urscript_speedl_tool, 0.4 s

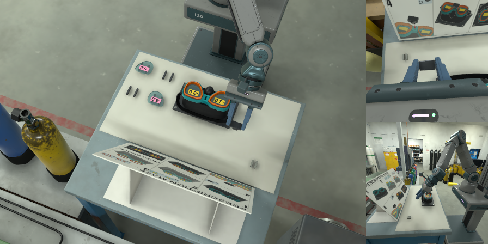R 149 1162 548, -23 78 -59, -93 1 37, 35. Camera 1288, -1 90 43, 100 1 0

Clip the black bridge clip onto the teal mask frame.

speedl(in_tool([-0.101, 0.217, -0.085, 0.00, -0.07, -0.01]), a=5)
rq_move(188)
